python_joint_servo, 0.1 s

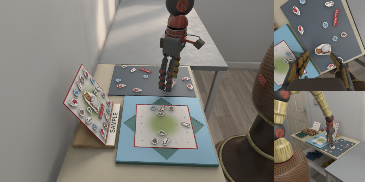R joints -8 24 37 89 2 30 30, 578 79 50, 0 2 -100, -42 -91 -1, 83. Torso joints 250. Camera 655 709 495, 6 -78 -63, -100 -8 0
arm.servo_j([-0.133, 0.415, 0.652, 1.551, 0.038, 0.522, 0.529])
arm.gripper.move(0.083)
torso.move(0.250)

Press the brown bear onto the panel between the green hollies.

arm.servo_j([-0.106, 0.424, 0.655, 1.544, 0.020, 0.514, 0.517])
